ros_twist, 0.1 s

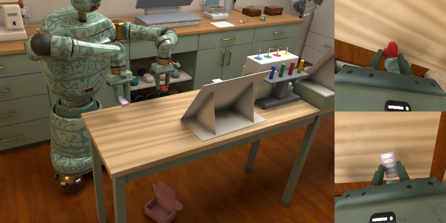R 562 -92 856, 16 -4 -99, -22 -98 0, 35. L 601 138 859, -1 0 -100, -22 -98 0, 44. Base. Camera 1482 -847 1515, -55 65 -52, 74 67 5

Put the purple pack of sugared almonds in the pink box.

right_twist: {linear: {x: -0.001, y: -0.022, z: 0.012}, angular: {x: 0.00, y: 0.00, z: 0.00}}
right_gripper: {position: 0.032}
left_twist: {linear: {x: 0.002, y: 0.029, z: -0.007}, angular: {x: 0.00, y: 0.00, z: 0.00}}
left_gripper: {position: 0.040}
cmd_vel: {linear: {x: 0.000, y: 0.000}, angular: {z: 0.00}}
